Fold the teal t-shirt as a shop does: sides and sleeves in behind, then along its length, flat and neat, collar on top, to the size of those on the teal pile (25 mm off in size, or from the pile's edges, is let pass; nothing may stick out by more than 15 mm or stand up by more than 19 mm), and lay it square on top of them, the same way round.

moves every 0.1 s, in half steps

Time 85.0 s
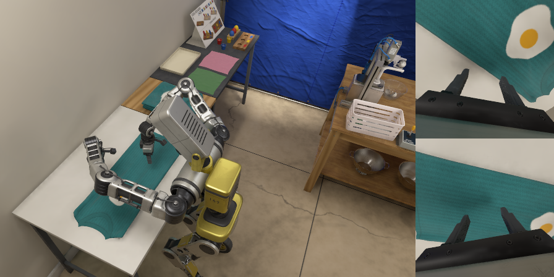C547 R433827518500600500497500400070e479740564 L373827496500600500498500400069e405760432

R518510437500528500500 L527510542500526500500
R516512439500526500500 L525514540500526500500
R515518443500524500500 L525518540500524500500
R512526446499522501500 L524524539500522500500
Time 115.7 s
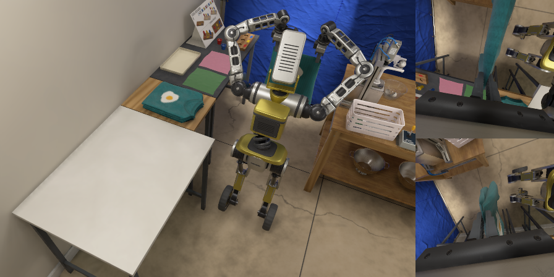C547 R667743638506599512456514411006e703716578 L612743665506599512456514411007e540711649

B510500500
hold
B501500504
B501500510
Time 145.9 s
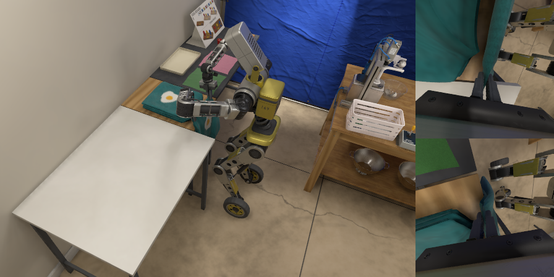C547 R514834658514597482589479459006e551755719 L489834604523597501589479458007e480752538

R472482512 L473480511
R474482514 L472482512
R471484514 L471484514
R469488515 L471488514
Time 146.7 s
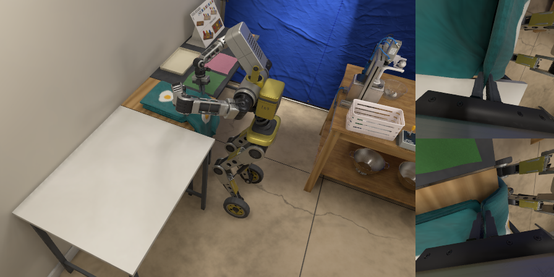C547 R502829664514597482589479459007e548754716 L476829609523597500589479458007e479750543

R467498515 L465498517
R467500515 L465498517
R465500517 L465500517
R465500517501500501500 L467502515503500503500
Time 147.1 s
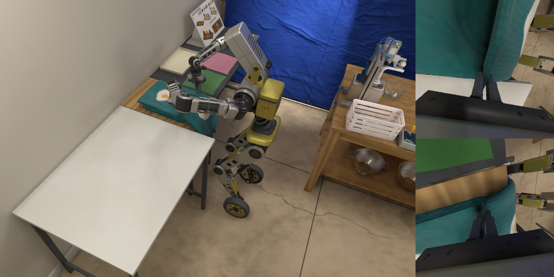C547 R495829667514597482589479459007e545755714 L469829613523597501589479458008e477752548

R464500515502500504500 L465500517502500504500
R464502515503502506500 L464500515502498504500
R464502518503502506500 L465502517503500506500
R464502518503500506500 L464502515503500506500
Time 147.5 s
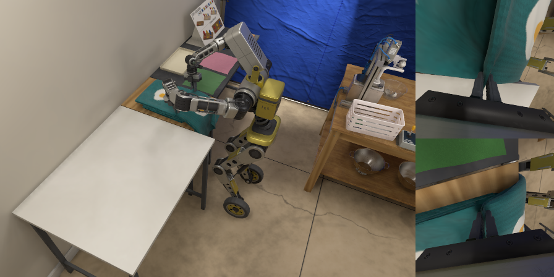C547 R487828670512598483589482458007e543756712 L462829616521598502589482458008e477753551

R465502517503500506500 L462502517502500507500
R465502517503500506500 L462502517502498507500
R464502515504500507500 L465502517504500507500
R462502517503500508500 L465500517504500507500
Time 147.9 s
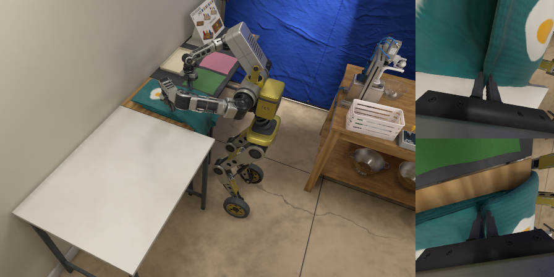C547 R480828674508599485590486458007e540758710 L455829619517599504590486458008e476755555

R462502517503500508500 L465500517503500508500
R464502518503500508500 L465502517502500507500e499500524
R465502517504500507500 L465502517503500508500
R465502517504500507500 L464500515504500507500
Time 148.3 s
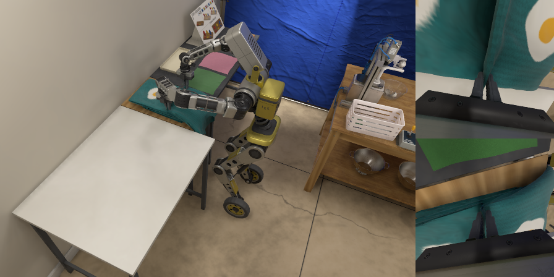C547 R473828677503599487590491458007e538759707 L448829623512599506590492458008e476755560

R467502515503500508500 L464502515504500507500
R465502514505500510500 L465502517503498508500
R467504515505502510500 L468502517503500511500
R467504515505500510500 L467500515506500511500
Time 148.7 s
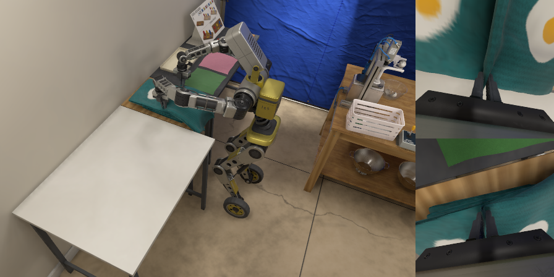C547 R466828680498599490590498457007e535760705 L440829626506599508590498458008e476757563

R467502515505500510500 L467502515505500510500
R467502515506500511500 L467502515505500510500
R467502515506500511500 L468502514505500510500
R468502514506500511500 L468500514506500511500
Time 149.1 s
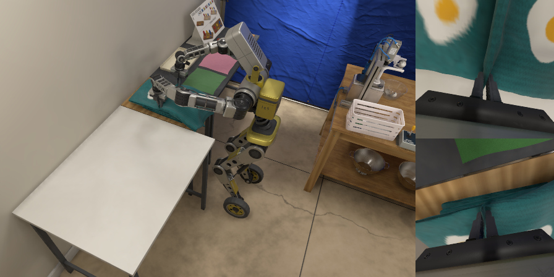C547 R459828683491599493590505458007e533761702 L434829629500599512590505457008e476758566

R468504514505500513500 L469500515505500513500
R469504515503500511500 L469500515503498511500
R471502514505500510500 L471502514505498510500
R472502512505500510500 L472502512505500510500
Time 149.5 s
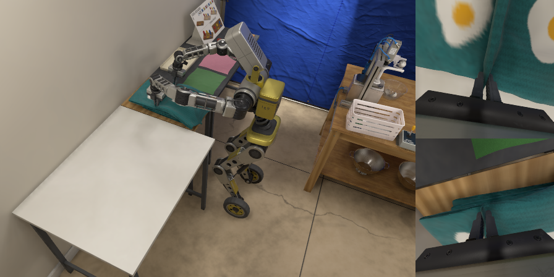C547 R453828686483599496590513458007e532762700 L428828632492599515590513458008e476760569

R472502512505500510500 L472502512505500510500
R474502514505500510500 L474500514505500510500
R475502512505500510500 L474500514505500510500
R475502512503500508500 L475500512503500508500
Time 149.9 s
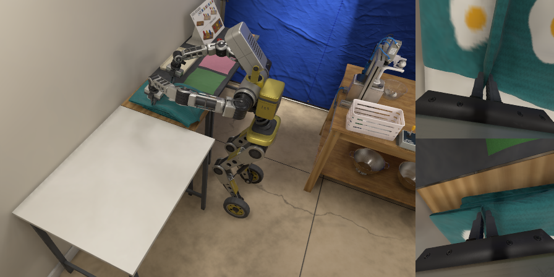C547 R447828689477597499589521459007e531763698 L422828635486597518589521459008e476761571

R475502512504500507500 L476502511503500508500
R476502511504502507500 L476502511504500507500
R478500509505500510500 L478500509504500507500
R478500509503500508500 L479500511503500508500
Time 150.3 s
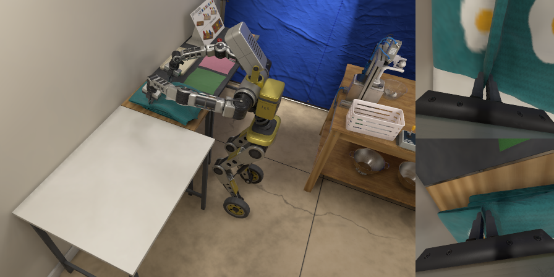C547 R443828691472596502587526459007e529765696 L417828637481596521587526459008e476763574

R479502511504500507500 L479500511503500508500
R479502511504500507500 L480500509504500507500
R480500509503500508500 L479500508504500507500
R482500508502500507500 L482500508502500507500
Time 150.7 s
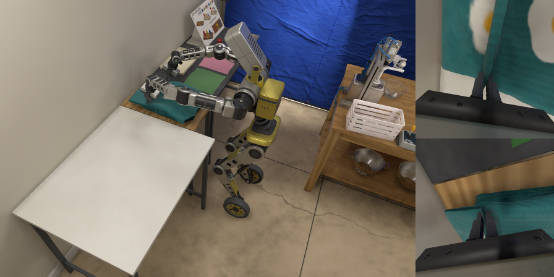C547 R439828693467594504586532460007e528766694 L413828639476594523586532460007e477764576

R485500508503500506500 L485500508502498507500
R490502505 L490500505
hold
hold
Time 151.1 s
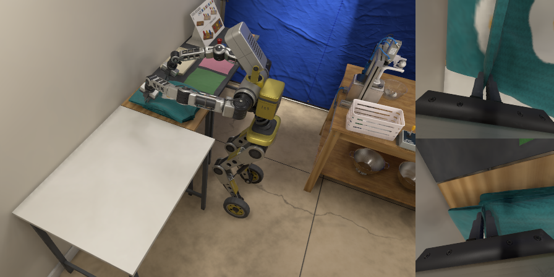C547 R437828694465594505585534460007e527767693 L411828640473593524585534460007e477765577

hold
R499508501 L499508501
R499512501 L499514501
R499512499
hold
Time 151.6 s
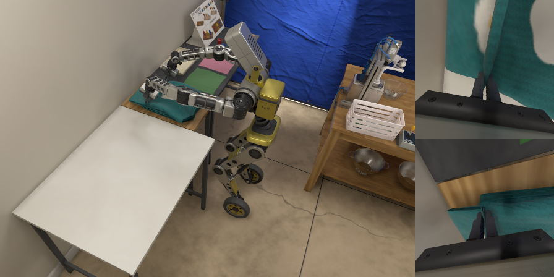C547 R437829694465593505585535460007e527767692 L411829640473593524585535461007e477765577

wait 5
R500506500 L500506500
R500504500 L500504500
R501504499 L501502499
R504504498 L504502498
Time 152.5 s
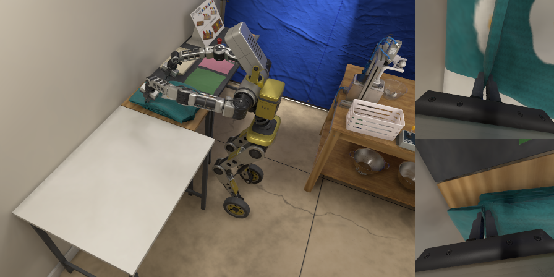C547 R437829693465593505585534460007e527767693 L412829640473593524585535461007e477765577

R507504498 L507504498
R511504497 L511504497
R515504495500502500500e512484519 L517504494500502500500
R520504494e513480521 L520504491
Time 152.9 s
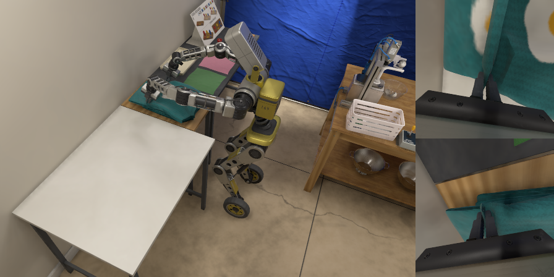C547 R439829693464593506585535460006e529765696 L414828639473593525585535460007e476763573

R524504492 L520504491
R525504491 L524504492
R524502492 L524504492e498482484
R521504492 L520504494499502499500
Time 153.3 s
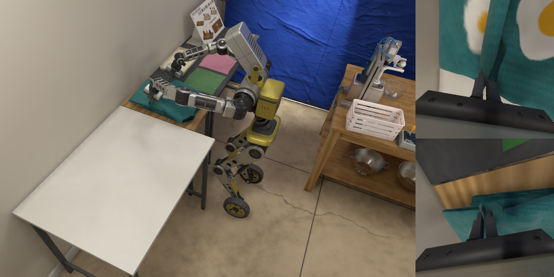C547 R444829691464593506585535460006e532761701 L418829637473593524585535460007e476760569

R513504495 L513504495
hold
hold
hold
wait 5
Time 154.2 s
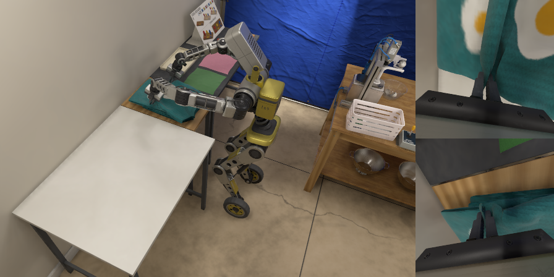C547 R445829691464593505585535460006e533760702 L419829637473593524584535459007e476759568

R503490500498500496500 L503490497497500497500
R504478498498500493500 L506476497496498496500
R506466497498500493500 L507466498496498493500
R506462497498500493500 L508462497496498493500
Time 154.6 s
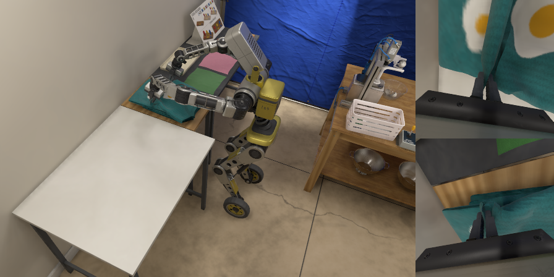C547 R446824690468595505586531459006e533759701 L420824636476595522586531460007e476757568

R507460498498500493500 L510460495494498495500
R511458497500500492500 L511458497496500496500
R515454495500500492500 L513456495496500496500
R515452492498500493500 L515452492496500493500
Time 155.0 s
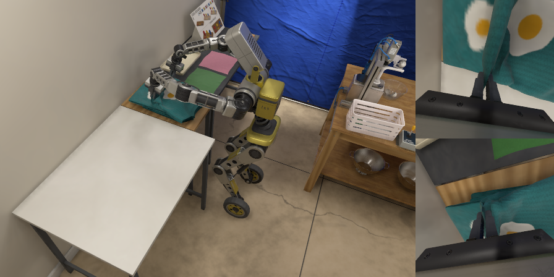C547 R448814689474596504588526459006e533754700 L423815635479596518587526459007e477752568

R520450494498500493500 L520450491496500493500
R522448494498500493500 L521448492496500493500
R524446492498500493500 L525446491494500495500
R525446491498500493500 L528444491494498495500
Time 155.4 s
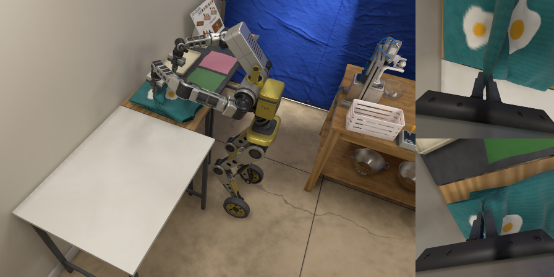C547 R453803688478598503589521459006e536749701 L428803633484598514588521458007e479747567

R529444489500502494500 L529444489496498496500
R532444489500502494500 L529444489497500494500
R532442489500500494500 L531442488e514464485
R534442490e521462504 L534442488497500497500
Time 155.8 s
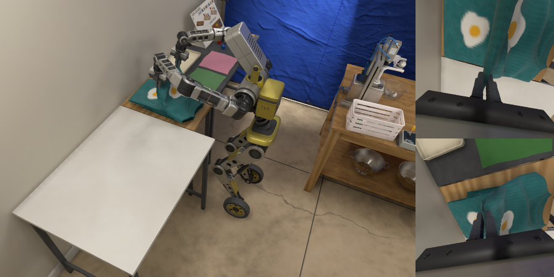C547 R460791686482598503589518458006e539742702 L434791631486598513589518458007e481740564

R535440489501500496500e524460501 L535442486496500499500
R539442487501500496500 L538442486496498499500
R539442487501500496500 L541442486496498499500
R542440487501500496500 L543442486496498499500
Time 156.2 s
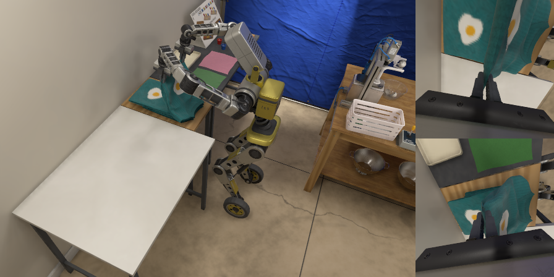C547 R468778683484599504590516458006e544734703 L443779628487599510590516459007e484732560

R543442486 L545442484496498499500
R545444487503500497500 L546444483
R546446489503498497500 L548446484496500499500
R546448486501498496500 L549448483
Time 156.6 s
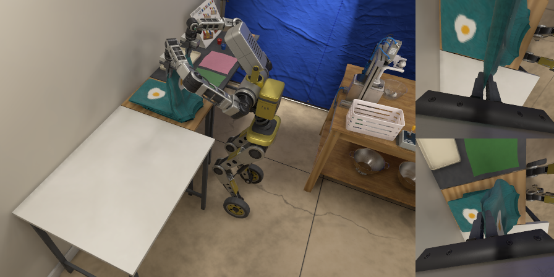C547 R478767680486599505590515459006e550728704 L453767625487599507590515459007e489726556

R548450484 L549450483497498500500
R548452484 L549454483
R548456484501500499500 L548456484e524474484
R546462486e533474500 L548460484e524474484
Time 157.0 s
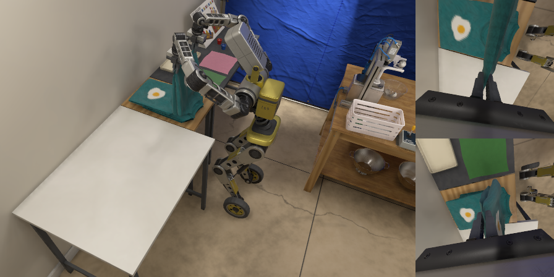C547 R488757677487599506590514460006e557723704 L463757621486599506590515459007e493720552

R548464484 L548464484
R548466484 L548466484
R548468484 L546468486499500499500
R546470486 L546470486
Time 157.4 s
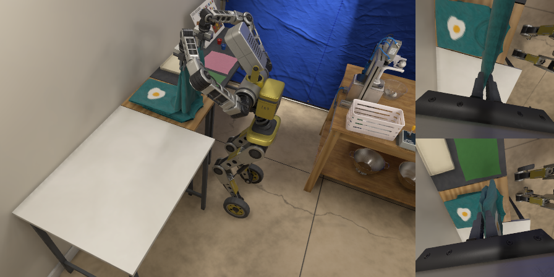C547 R498750674487599506590514460006e563718705 L473750618487599506590514459007e497716548

R546474486 L545472484
R543476486 L545476484
R541478486 L541478486
R539480487 L539480487e519486485
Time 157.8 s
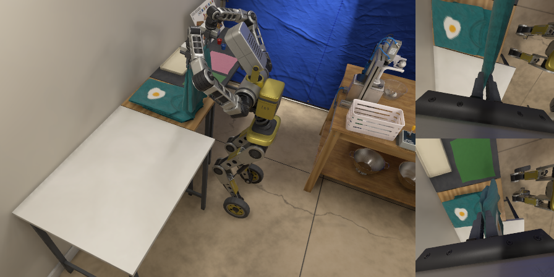C547 R507745671487599506590514460006e569716706 L482745615487599506590514459007e501714545

R539482487 L538482489e519488485
R536484488 L536484488e517490488
R532486489 L532486489
R528488491 L528488491
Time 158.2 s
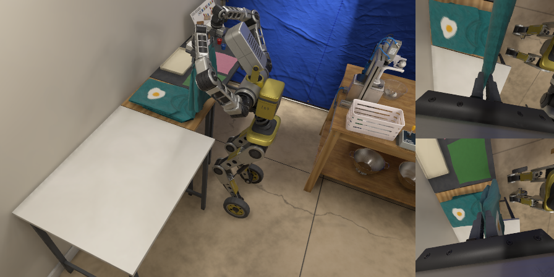C547 R514742668487599506590514460006e573715707 L489742612487599506590514459007e504712542

R517492494 L517494494
hold
L500500500
hold
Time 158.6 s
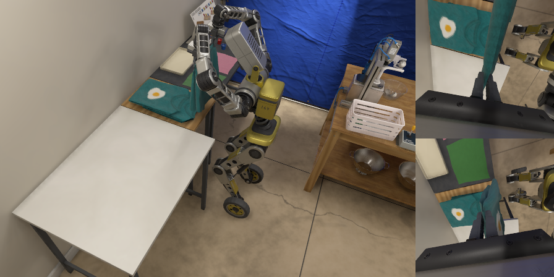C547 R516741668487599506590514460006e574714707 L491741612487599505590514459007e505711541

hold
hold
hold
hold
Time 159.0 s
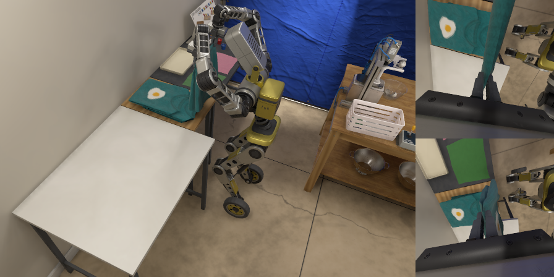C547 R516741668487599506590514460006e574714707 L491741612487599505590514459007e505711541

hold
hold
hold
hold
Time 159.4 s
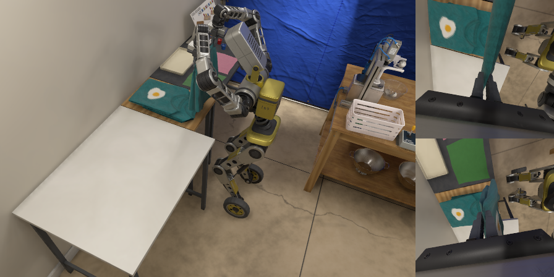C547 R516741668487599506590514460006e574714707 L491741612487599505590514459007e505711541

hold
hold
hold
hold
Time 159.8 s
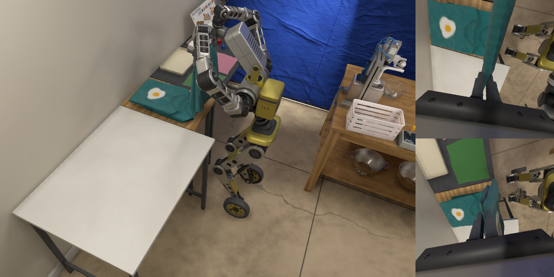C547 R516741668487599506590514460006e574714707 L491741612487599505590514459007e505711541

hold
hold
hold
hold
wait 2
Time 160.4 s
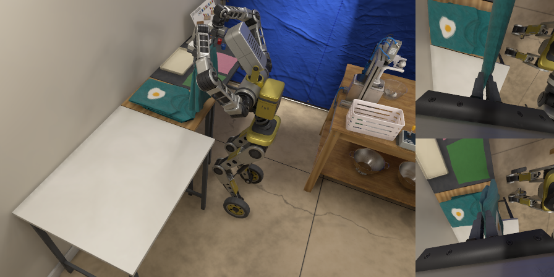C547 R516741668487599506590514460006e574714707 L491741612487599505590514459007e505711541

B493500500
B479500500
B466500500
B462500500
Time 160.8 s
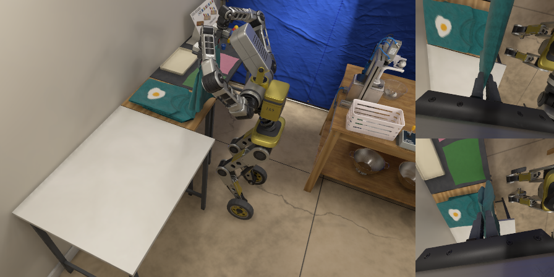C547 R525741664487599506590514460006e581715704 L500741608487599505590514459007e512711538

B471500500
B487500501
B498500504
B501500510
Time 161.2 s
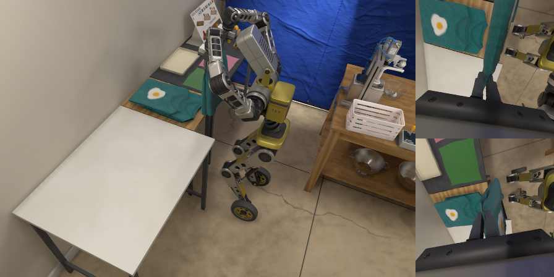C547 R529741661487599506591514460006e588714700 L505741605487599505591514460007e520711535

B499500517
B496500524
B495500531
B494500538
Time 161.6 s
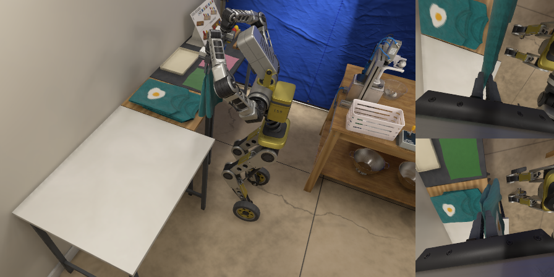C547 R526741655487599505594514467006e582714699 L506741597487599504593514467007e525711529

B493500544
L500500497 B492500550
R501500499 B491499555
B490499560
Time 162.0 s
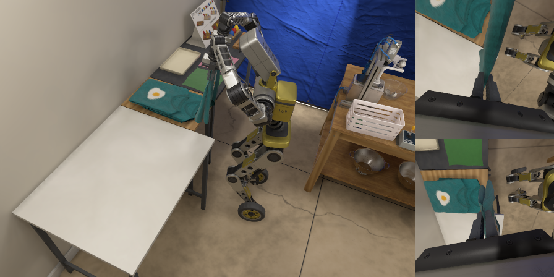C547 R521741642486599503597514482006e571714695 L510741582486599502597514482007e539712518

B489499565
B489500570
L501498499 B489499574
R499500499 L501498499500498500500 B488499577
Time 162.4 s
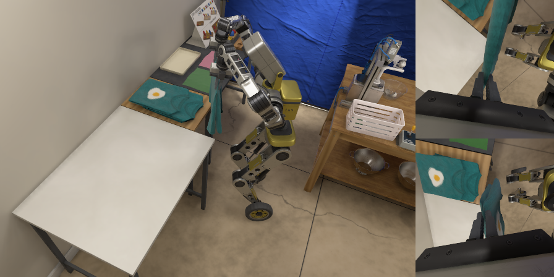C547 R518741624486599500599514503006e556714686 L520741562486599499599514503007e561712507

B488499580
B487499583
B487499585
B487499586
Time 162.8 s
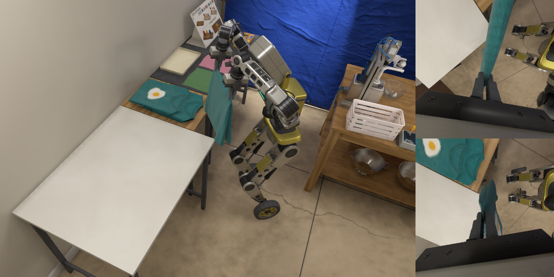C547 R520741602487599496595514527006e541714672 L537741543487599496595514528007e589711499

B487499586
B486499586
L500500500 B486499586
B487499585
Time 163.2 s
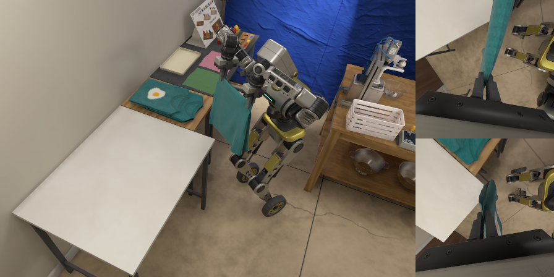C547 R527741581488599493585514550006e530714653 L558741528488599493585514551007e620711499

B487499584
B487499581
B488499578
R501498501 B489499575
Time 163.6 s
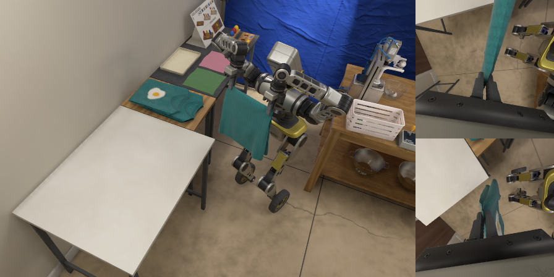C547 R538741563490599491571514569006e524714634 L581741519490599490570514570007e649712505

B489499572
B489500568
B490500563
B491500558
